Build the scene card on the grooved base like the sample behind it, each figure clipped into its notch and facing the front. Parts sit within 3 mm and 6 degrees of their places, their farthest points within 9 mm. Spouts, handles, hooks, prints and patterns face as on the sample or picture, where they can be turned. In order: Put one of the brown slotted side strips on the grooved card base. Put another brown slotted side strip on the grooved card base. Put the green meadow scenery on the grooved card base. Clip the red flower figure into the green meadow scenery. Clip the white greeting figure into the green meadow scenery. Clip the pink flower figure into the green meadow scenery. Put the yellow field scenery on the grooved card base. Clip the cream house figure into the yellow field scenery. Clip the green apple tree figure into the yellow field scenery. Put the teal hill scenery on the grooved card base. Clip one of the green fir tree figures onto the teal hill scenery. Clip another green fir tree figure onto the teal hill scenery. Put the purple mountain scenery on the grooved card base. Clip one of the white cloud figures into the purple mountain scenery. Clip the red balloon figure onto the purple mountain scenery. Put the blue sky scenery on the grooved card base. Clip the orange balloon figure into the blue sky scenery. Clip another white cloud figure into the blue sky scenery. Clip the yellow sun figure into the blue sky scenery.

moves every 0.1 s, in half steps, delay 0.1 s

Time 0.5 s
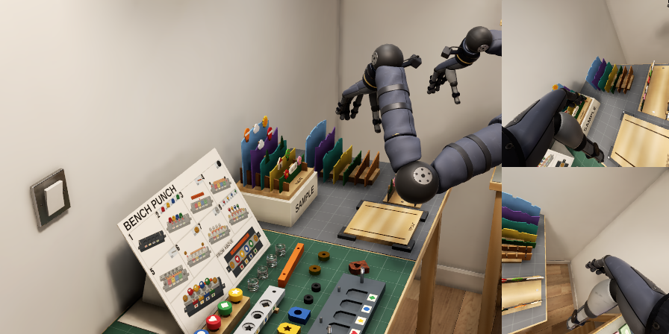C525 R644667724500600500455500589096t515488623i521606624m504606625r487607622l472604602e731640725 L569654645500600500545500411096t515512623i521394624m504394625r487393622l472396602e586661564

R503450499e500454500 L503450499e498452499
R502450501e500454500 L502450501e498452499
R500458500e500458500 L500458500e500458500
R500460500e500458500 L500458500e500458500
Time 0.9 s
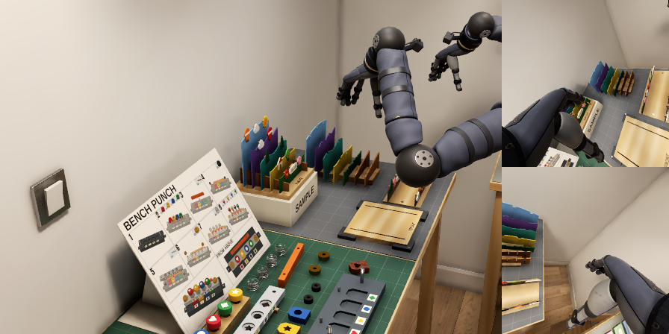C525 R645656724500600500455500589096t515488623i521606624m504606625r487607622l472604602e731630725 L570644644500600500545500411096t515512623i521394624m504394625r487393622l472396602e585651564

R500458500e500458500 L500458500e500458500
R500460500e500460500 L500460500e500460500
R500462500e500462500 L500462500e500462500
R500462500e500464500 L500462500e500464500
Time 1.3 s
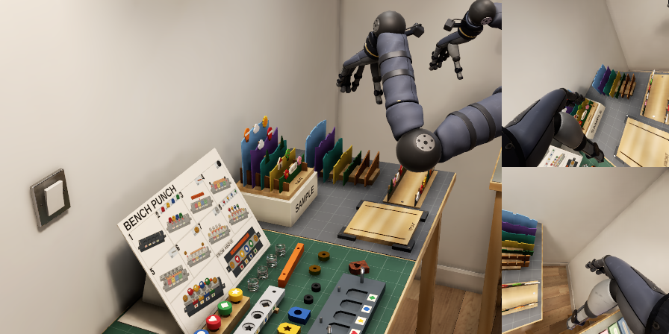C525 R645648724500600500455500589096t515488623i521606624m504606625r487607622l472604602e731621725 L569636644500600500545500411096t515512623i521394624m504394625r487393622l472396602e585642564

R500462500e500462500 L500462500e500462500
R500464500e500462500 L502464501e500464500
R502466501e502466501 L502464501e500466500
R502468501e502468501 L500466500e502468501
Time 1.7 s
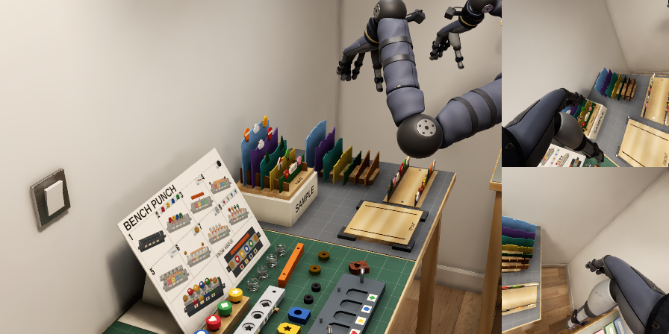C525 R645639724500600500455500589096t515488623i521606624m504606625r487607622l472604602e731613725 L570627644500600500545500411096t515512623i521394624m504394625r487393622l472396602e585633564

R500474500e502470501 L500474500e504476501
R500488500 Le503490503
hold
L500500500
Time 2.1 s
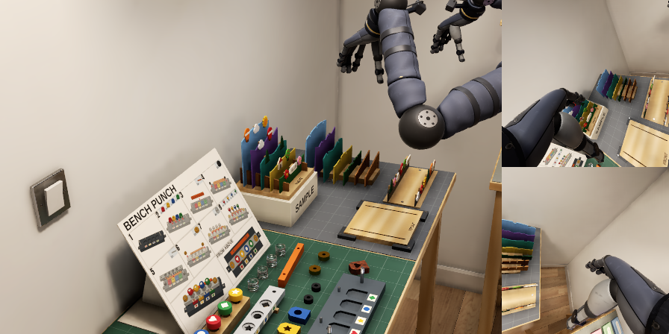C525 R645635724500600500455500589096t515488623i521606624m504606625r487607622l472604602e731607725 L570623644500600500545500411096t515512623i521394624m504394625r487393622l472396602e586628565

hold
hold
hold
B495500505
B484500516
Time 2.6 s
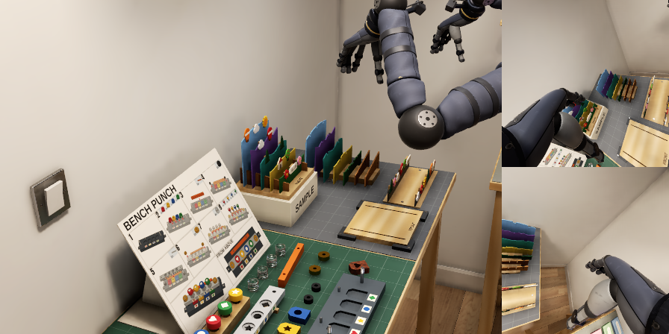C525 R645635724500600500455500589096t515488623i521606624m504606625r487607622l472604602e731607725 L570622644500600500545500411096t515512623i521394624m504394625r487393622l472396602e586628565

B471499530
R503492484 L503496484 B459498543
B450498551
B443497556
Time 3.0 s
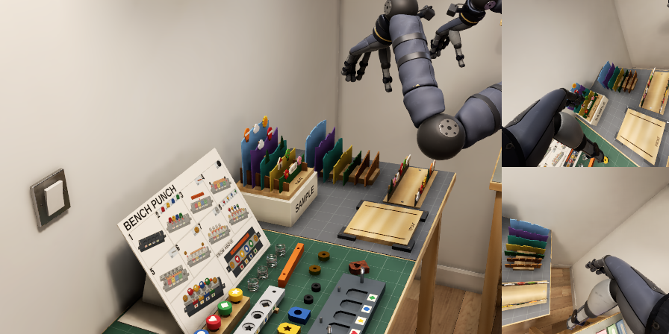C525 R640636709500600499448501585096t515488623i521606624m504606625r487607622l472604602e727607715 L572623623500600499552499415096t515512623i521394624m504394625r487393622l472396602e595628544

L506496496 B440497561
R503500503 B439496562
R501500504 B441497559
B446497553
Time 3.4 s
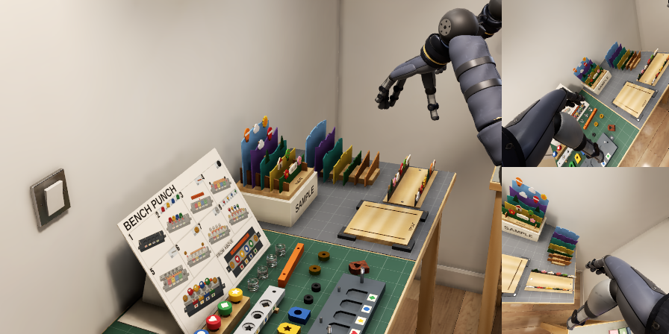C525 R637635669500600500433500574096t515488623i521606624m504606625r487607622l472604602e720607693 L586622572500600500567500426096t515512623i521394624m504394625r487393622l472396602e623629500

R501500503 B455498545
L499500508 B465498536
B476499523
R496506513 B489499510
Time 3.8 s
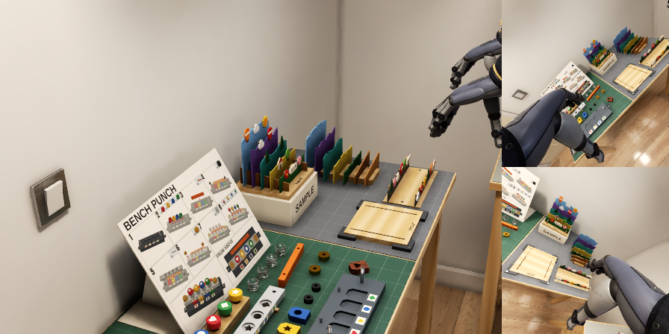C525 R639634640500600501423500564096t515488623i521606624m504606625r487607622l472604602e718607675 L602622537500600501576501436096t515512623i521394624m504394625r487393622l472396602e650629470

L494502511 B503499503
B515499505
R494504506 B526500512
L492502504 B537500519
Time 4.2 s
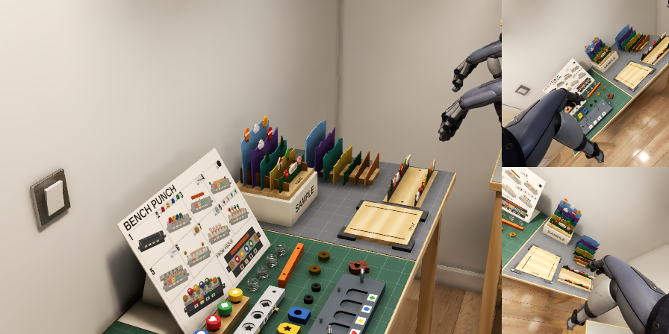C525 R639635637500600500422500562096t515488623i521606624m504606625r487607622l472604602e716607674 L604622533500600500578501438096t515512623i521394624m504394625r487393622l472396602e651629468

B546501522
L494502500 B553501523
B559501524
B563501525
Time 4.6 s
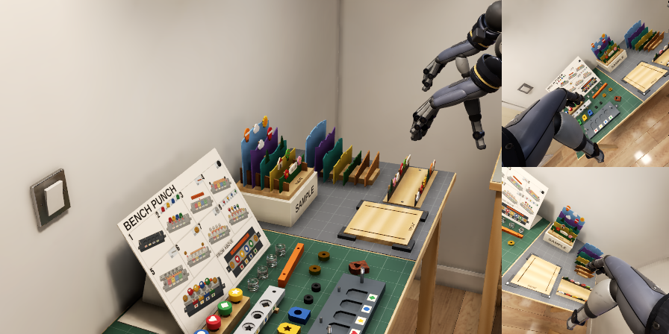C525 R619635642500600500418500557096t515488623i521606624m504606625r487607622l472604602e695607684 L590622536500600500582500442096t515512623i521394624m504394625r487393622l472396602e641628474

L499500502 B564502527
R498500499 B563502526
B560502523
B555501521
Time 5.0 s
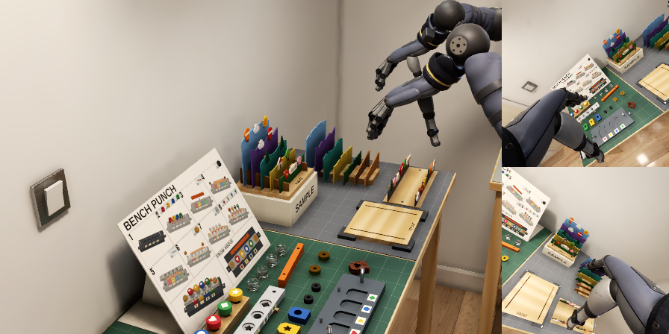C525 R590635648500600500414500551096t515488623i521606624m504606625r487607622l472604602e662607695 L569622541500600500586500449096t515512623i521394624m504394625r487393622l472396602e626628482

B548501518
L504498501 B539501515
R506496500 B529501512
B518501506
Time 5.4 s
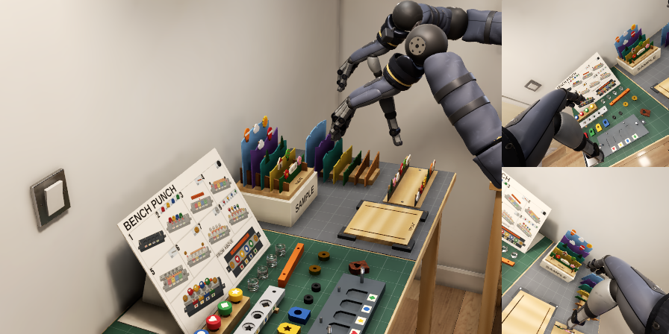C525 R567635652501600500411501546096t515488623i521606624m504606625r487607622l472604602e637607702 L552623543500600500589500454096t515512623i521394624m504394625r487393622l472396602e613628488

hold
hold
hold
hold
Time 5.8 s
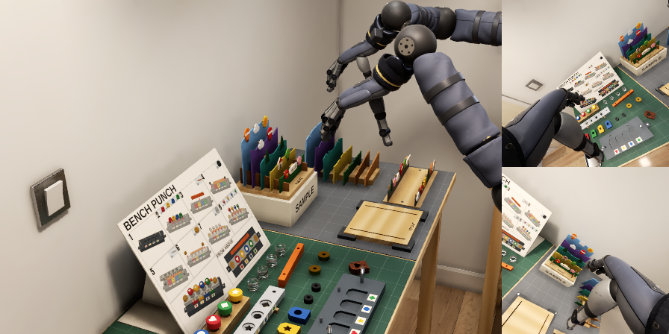C525 R562635652500600500411500545096t515488623i521606624m504606625r487607622l472604602e632607704 L549623543500600500589500455096t515512623i521394624m504394625r487393622l472396602e610628489

hold
hold
hold
hold
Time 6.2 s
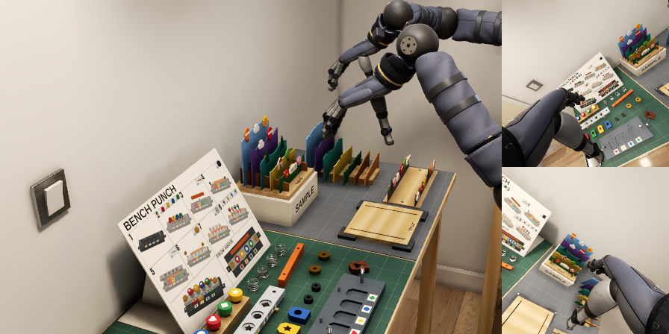C525 R563635652500600500411500545096t515488623i521606624m504606625r487607622l472604602e632607704 L550622543500600500589500455096t515512623i521394624m504394625r487393622l472396602e610628489

B500500500
hold
R499504496496500501500
R500510487487502500500e503506505
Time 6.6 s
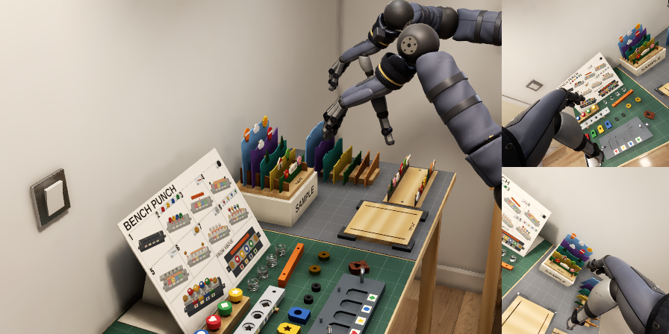C525 R563635652500600500411500545096t515488623i521606624m504606625r487607622l472604602e632607704 L550622543500600500589500455096t515512623i521394624m504394625r487393622l472396602e610628489

R503514480479502499500e504502508
R507516473471504499500e507506511
R510518465461506497500e510516514
R512518458451508494500e514516520
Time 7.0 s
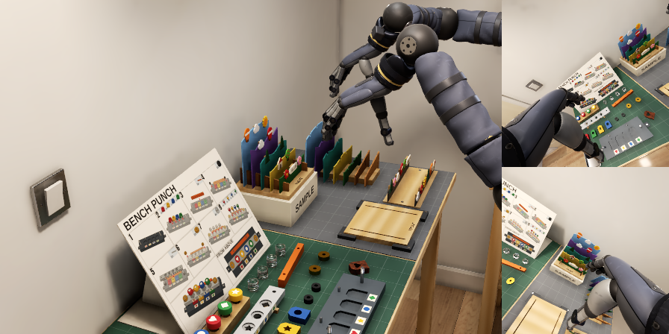C525 R563637648500599488411506546096t515488623i521606624m504606625r487607622l472604602e633608706 L550622543500600500589500455096t515512623i521394624m504394625r487393622l472396602e610628489

R515516450444512492500e516518520
R519510445437516487500e520520523
R522502442430522483500e521522524
R526492441423526478500e526526528
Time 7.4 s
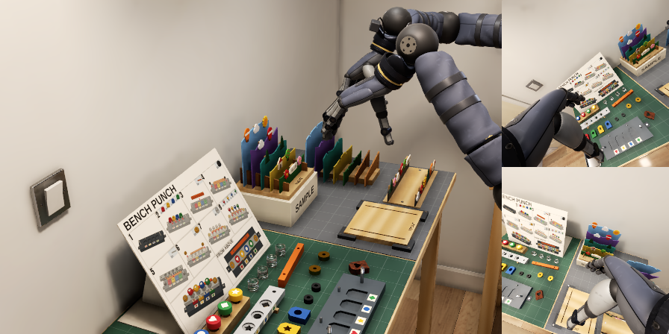C525 R567640635503584446417533546096t515488623i521606624m504606625r487607622l472604602e637612710 L550622543500600500589500455096t515512623i521394624m504394625r487393622l472396602e610628489

R525478445417530472500e528524529
R522466455411536464500e532526530
R518454466406540453500e536528531
R511442480400544445500e537526529
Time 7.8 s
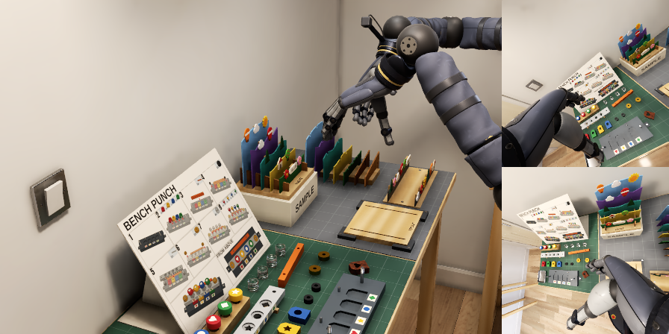C525 R572634621498536407439574529096t515488623i521606624m504606625r487607622l472604602e643617716 L550622543500600500589500455096t515512623i521394624m504394625r487393622l472396602e610628489

R500438500398546438500e540528531
R490438522396546433500e543528529
R480444546394548426500e545528528
R471458568392548421500e548528527
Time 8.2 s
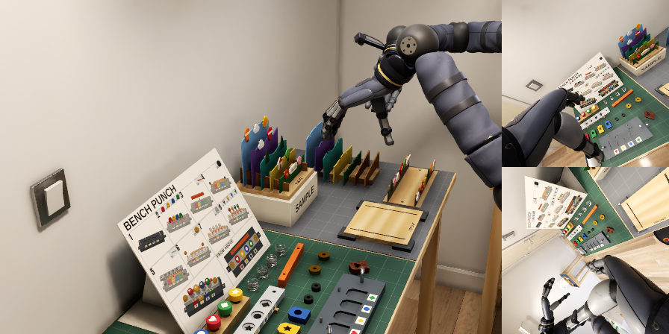C525 R571619620465469412482595474096t515488623i521606624m504606625r487607622l472604602e651623722 L550622543500600500589500455096t515512623i521394624m504394625r487393622l472396602e610628489

R466476588390546419500e549528525
R465498604390546419500
R465522615390546419500
R474546622390548421500
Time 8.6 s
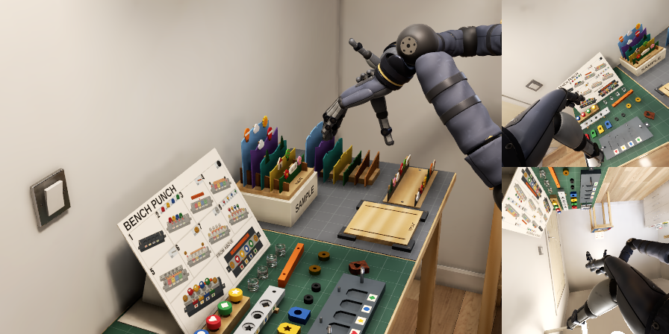C525 R562612641415457470508546412096t515488623i521606624m504606625r487607622l472604602e661628728 L550622543500600500589500455096t515512623i521394624m504394625r487393622l472396602e610628489

R486566622392550426500
R500584618397550429500e550518515
R513598612402552435500e547508516
R527604602409554440500e544506513
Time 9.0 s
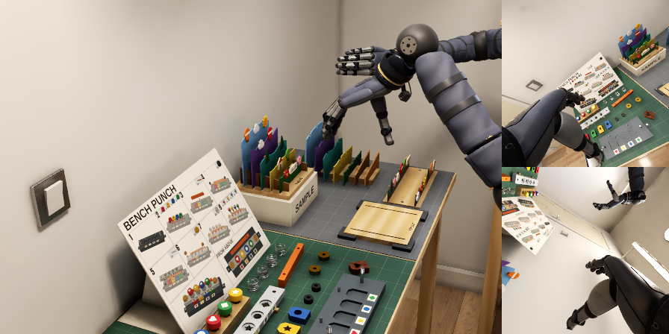C525 R558628670403512521476469408096t515488623i521606624m504606625r487607622l472604602e672632732 L550622543500600500589500455096t515512623i521394624m504394625r487393622l472396602e610628489

R542608588415556444500e543510510
R554606577424556449500e539506509
R562600565433554454500e537502508
R566590554442552459500e533500507
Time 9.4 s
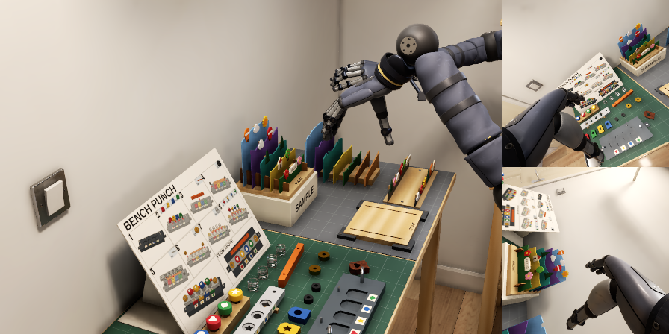C525 R565651688428563530431444453096t515488623i521606624m504606625r487607622l472604602e682634734 L550622543500600500589500455096t515512623i521394624m504394625r487393622l472396602e610628489

R568582542451550462500e528500505
R567570533460546468500e524500504
R561558525467540472500e522500503
R554546520474534476500e518502502
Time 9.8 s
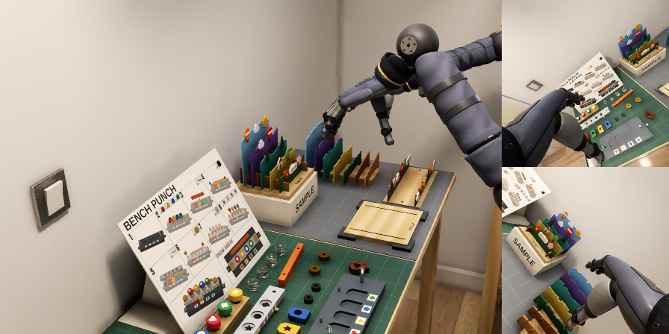C525 R583673700466592517408463512096t515488623i521606624m504606625r487607622l472604602e689634736 L550622543500600500589500455096t515512623i521394624m504394625r487393622l472396602e610628489

R544536515481526481500e512498502
R533524509487520487500
R520514505492512491500
R508506501
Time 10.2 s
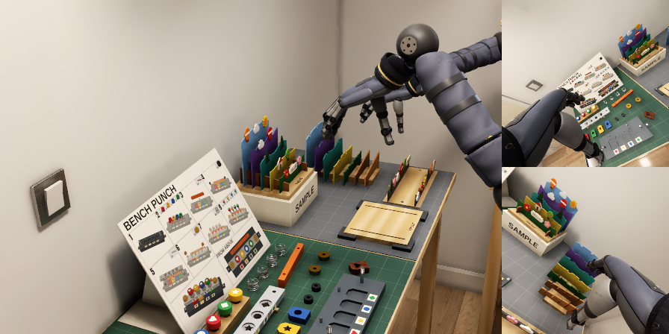C525 R593682703481598508408479535096t515488623i521606624m504606625r487607622l472604602e693634736 L550622543500600500589500455096t515512623i521394624m504394625r487393622l472396602e610628489

hold
hold
Rt500501500i500499500m500499500r500499500
R499498502t500509501i500491501m500491500r500491500l500493504
Rt500512501i500487501m500488500r500488500l500491505
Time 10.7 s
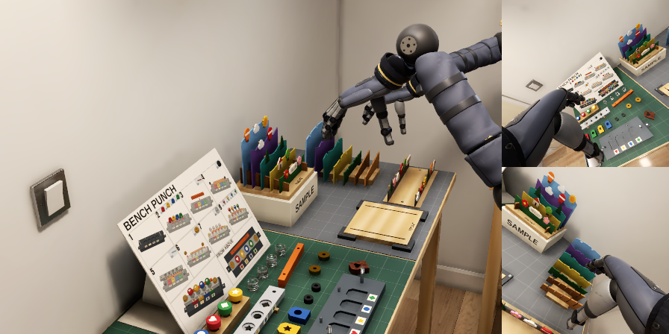C525 R595683703484599507409483538096t515488623i521605624m504606625r487606622l472604602e693634736 L550622543500600500589500455096t515512623i521394624m504394625r487393622l472396602e610628489

R497502501t500515501i500487501m500488500r500488500l501491504
R497508501t500513500i500488500m500488500r500488500l501490504
R497512501t500512500i500489500m500488500r500488500l500492502
R497514501t500513500i500490500m500488500r500488500l500487501
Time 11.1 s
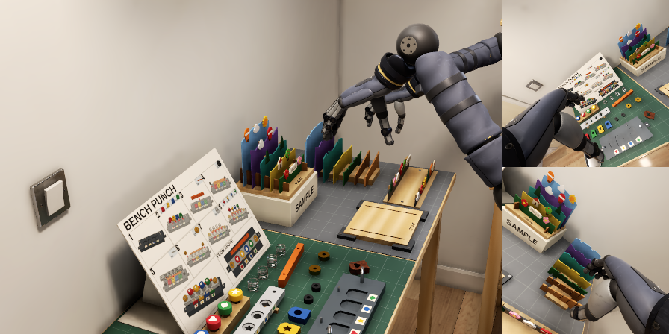C525 R595683704484599507409483538070t515505625i521588626m504591625r488591622l473593608e693634736 L550622543500600500589500455096t515512623i521394624m504394625r487393622l472396602e610628489

R497518501500502500500t500512500i500489500m500488500r500488500l500488500
R497520503t500510500i500488500m500488500r500488500l500489500
R495522503t500509500i500487500m500488500r500488500l500488500
R495524503t500509500i500487500m500488500r500488500l500488500
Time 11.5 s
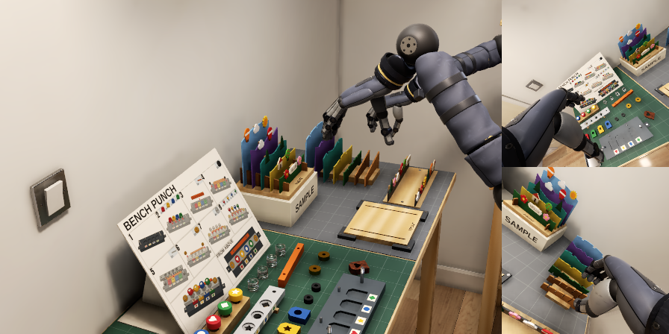C525 R594687704484599507409483539040t515520624i521574626m504575625r488575622l472577609e692636735 L550622543500600500589500455096t515512623i521394624m504394625r487393622l472396602e610628489

R495526503t500510500i500493500m500493500r500495500l500493500
R495528503t500504500i500495500m500494500r500494500l500495500
R494530504t500504500
R494530504t500502499i500497499m500499499
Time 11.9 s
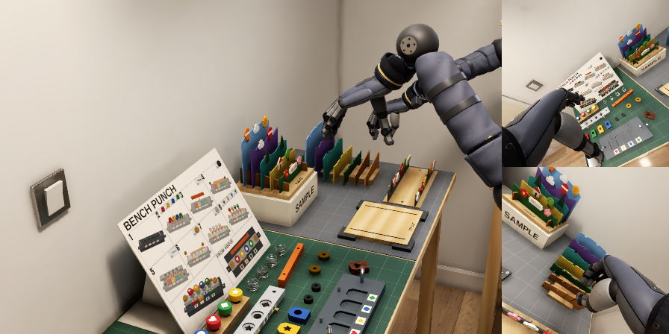C525 R593693705484599507409483539018t515530625i521562626m504563626r488564622l472565609e692639734 L550622543500600500589500455096t515512623i521394624m504394625r487393622l472396602e610628489

R495530503t500508498i500496498m500498499
R495530503t500502500i500501500m500499500e493508496
R495528503e492506497
R495524503t500498501i500502501
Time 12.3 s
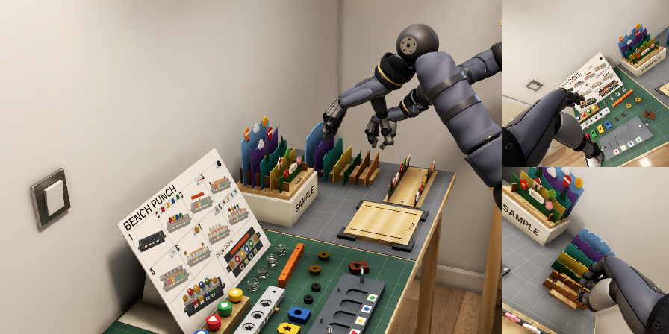C525 R592700705484599507409483539010t515535623i521559625m504561625r488561622l472564609e691641733 L550622543500600500589500455096t515512623i521394624m504394625r487393622l472396602e610628489

R497522503
R497522501
R497520501
R496516501
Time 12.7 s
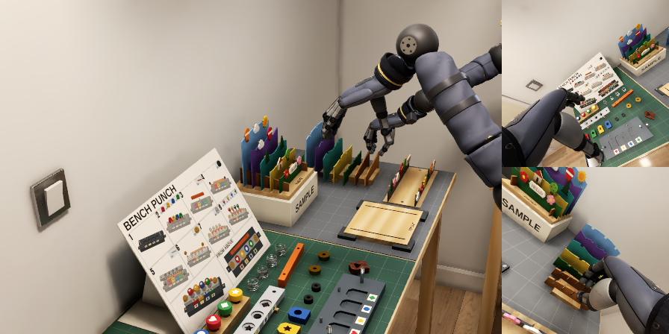C525 R591705706484599507409483539013t515533624i521561626m504561625r488561622l472564609e690643732 L550622543500600500589500455096t515512623i521394624m504394625r487393622l472396602e610628489

R497512501
R497510501
R497508501
R499506502
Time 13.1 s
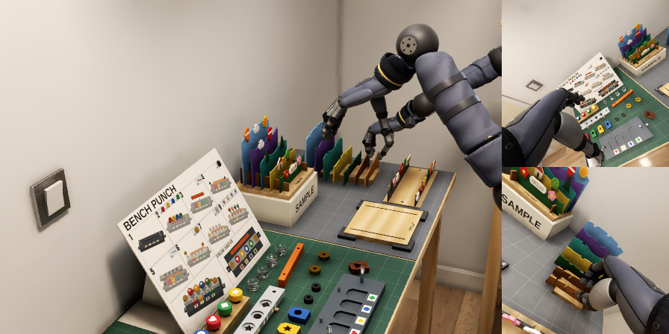C525 R590708706484599507409483539013t515533624i521561626m504561625r488561622l472564609e689645731 L550622543500600500589500455096t515512623i521394624m504394625r487393622l472396602e610628489

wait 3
R500500500
hold
hold
R496512501
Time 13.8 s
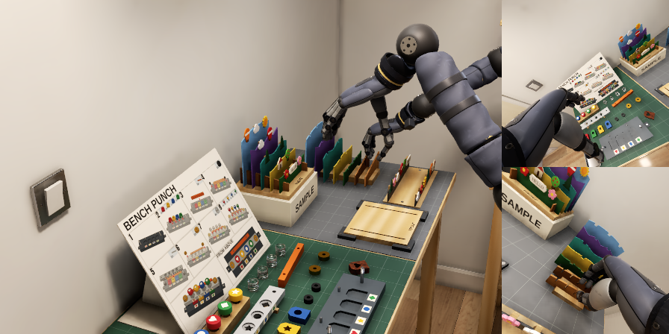C525 R590709706484599507410483539013t515533624i521561626m504561625r488561622l472564609e689645731 L550622543500600500589500455096t515512623i521394624m504394625r487393622l472396602e610628489

R491522501
R491528501500498500500
R495530503
R497528503
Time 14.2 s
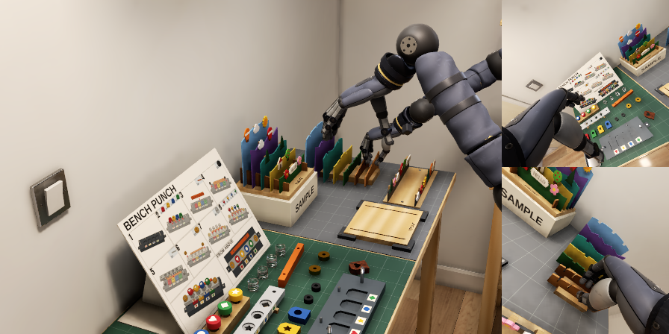C525 R588714707484599507409483538013t515533624i521561626m504561625r488561622l472564609e688647730 L550622543500600500589500455096t515512623i521394624m504394625r487393622l472396602e610628489

R497520501
R499510502
R500502500
hold
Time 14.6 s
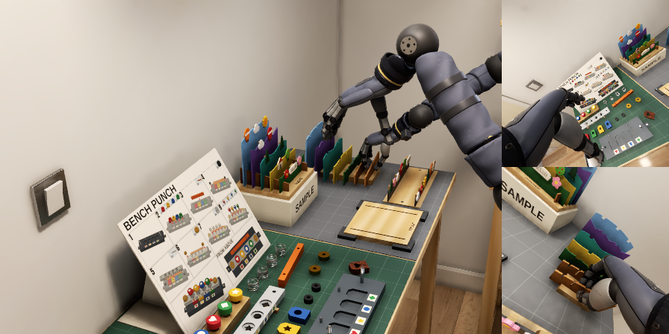C525 R588718707484599507409483538012t515533624i521561626m504560625r488561622l472564609e687649728 L550622543500600500589500455096t515512623i521394624m504394625r487393622l472396602e610628489

Rt500504500i500495500m500496500r500495500l500496500
Rt500505500i500494500m500495500l500495500
R500500500t500505500i500494500m500495500r500494500l500495500
Rt500505500i500494500m500495500r500494500l500495500
Rt500503500m500495500l500495500
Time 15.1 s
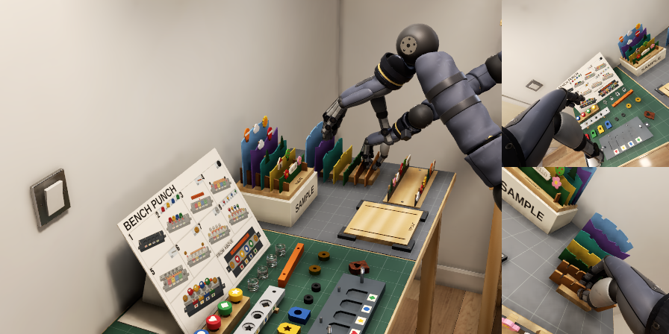C525 R588718707484599507409483538003t515538625i521555626m504555625r487555622l472558609e687649728 L550622543500600500589500455096t515512623i521394624m504394625r487393622l472396602e610628489

Rt500503498i500497498m500500499r500495499l501493500
Rt501508497i499496498m500500499r500498499
Rt501513495i499495497m500500499
Rm500498499
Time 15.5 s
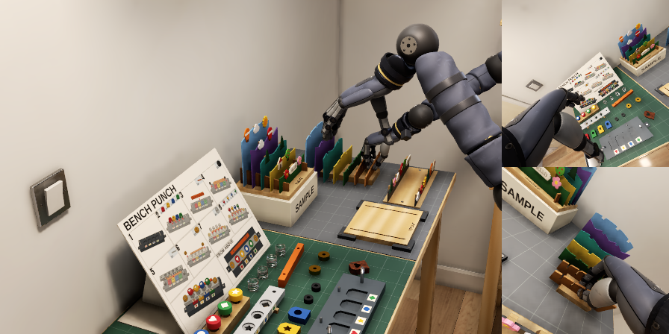C525 R588718707484599507409483538001t515538624i521553626m504554625r487552622l472552610e687649728 L550622543500600500589500455096t515512623i521394624m504394625r487393622l472396602e610628489

R500498500t501513496i500494498
R500486500500500500500t501512496
R501474496499498497500e497480509
R502470482499492497500
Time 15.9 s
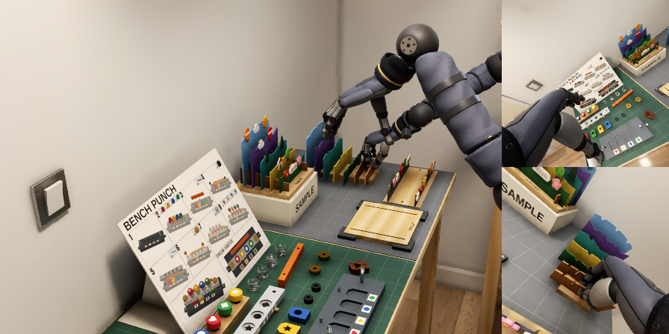C525 R588716707485599507409483538000t515539624i521553626m504553625r487552622l472552610e687649729 L550622543500600500589500455096t515512623i521394624m504394625r487393622l472396602e610628489

R503472465501484498500
R503478454501474498500
R501482448501468498500
R496486444501466498500
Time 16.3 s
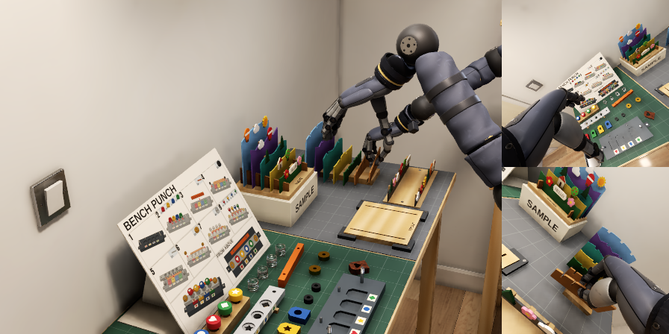C525 R588710699486599505404485523000t515539624i521554626m504553625r487552622l473551609e687645730 L550622543500600500589500455096t515512623i521394624m504394625r487393622l472396602e610628489

R494488443501464496500
R494490443501462496500
R494490443501464498500e472480503
R494492443501464498500
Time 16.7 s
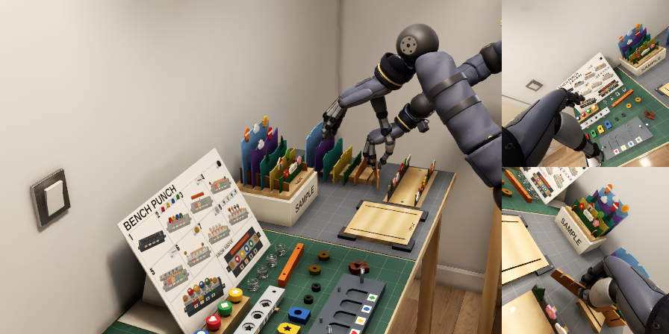C525 R587708686487599502401487496000t515539624i521554626m504553625r487552622l473551609e683642731 L550622543500600500589500455096t515512623i521394624m504394625r487393622l472396602e610628489

R492492442501464498500
R492494442501464498500
R492494442501464496500
R492494442501464496500
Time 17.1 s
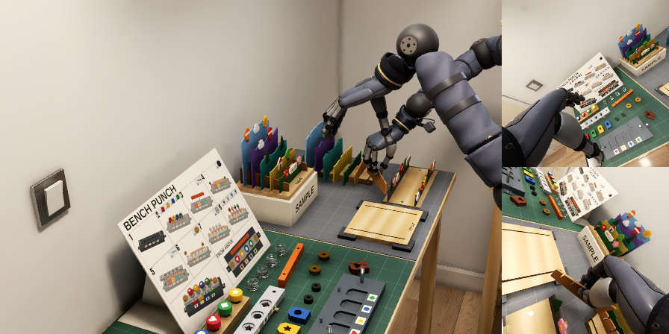C525 R586706673488599499406489469000t515539624i521554626m504553625r487552622l473551609e675638730 L550622543500600500589500455096t515512623i521394624m504394625r487393622l472396602e610628489

R491496444501464498500
R491496444499464497500e446464486
R491496444501464498500
R492496442501464498500
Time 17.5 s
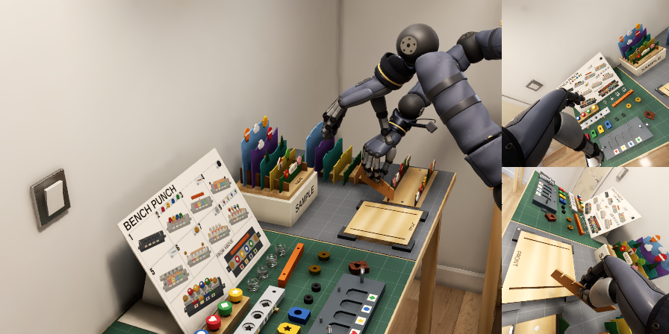C525 R584705660491600497418491444000t515539624i521554626m504553625r487552622l473551609e664632728 L550622543500600500589500455096t515512623i521394624m504394625r487393622l472396602e610628489

R493500441501464496500
R490500442501464496500
R490500442501464498500i499492497l499499500
R491500444501464498500
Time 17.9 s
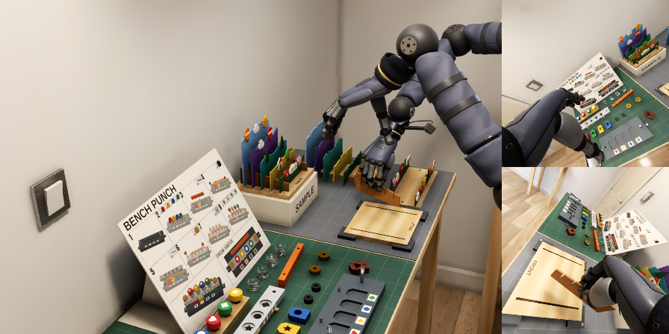C525 R582706647494600496436493423000t515539624i521554626m504553625r487552622l473551609e650624721 L550622543500600500589500455096t515512623i521394624m504394625r487393622l472396602e610628489

R492502442501464496500
R492502442501464496500
R493504441501466498500
R490512429500476500500
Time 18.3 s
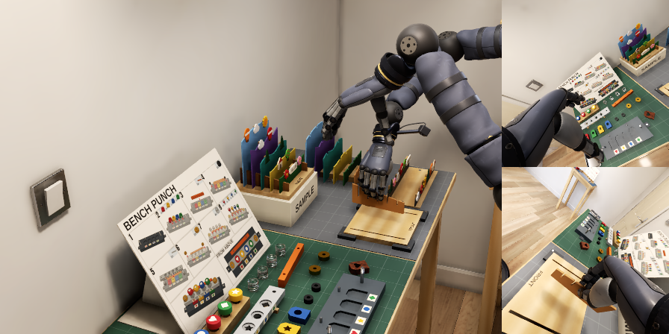C525 R580706636497600496456495410000t515539624i521554626m504553625r487552622l472550610e641627712 L550622543500600500589500455096t515512623i521394624m504394625r487393622l472396602e610628489

R487518420500488500500e460518438
R491520440
R494520466
R498514487
